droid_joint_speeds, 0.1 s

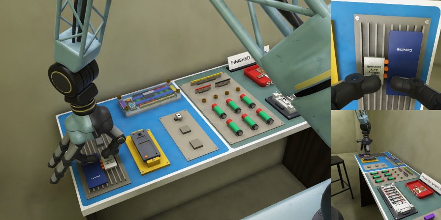R joints -17 46 9 110 -17 26 -52, 626 247 29, 1 -1 -100, 0 100 -1, 12, tips 0 -19 158, 30 125 157, 0 16 160, -30 122 159. Torso joints 549. Base. Camera -24 287 670, 73 -28 -62, -40 -91 -7

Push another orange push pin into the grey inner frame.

[-0.24, 0.03, -0.20, -0.08, -0.11, 0.21, 0.19, 0.92, 0.000, 0.000, 0.000, 0.000, 0.000, 0.000, 0.000, 0.000, 0.000, 0.000, 0.000, 0.000, 0.001, 0.000, 0.000, 0.00]
